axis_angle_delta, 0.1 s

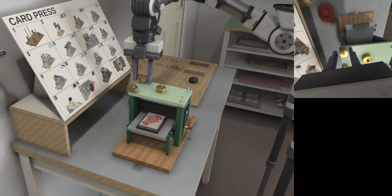R 650 353 185, 0 0 -100, -99 -10 0, 35. Base. Camera 357 1095 550, 30 -82 -48, -93 -37 4

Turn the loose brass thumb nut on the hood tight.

position: -0.1 0.1 0.0; rotation: -0.03 0.03 1.00 12.0
base: 0.0 0.0 0.0
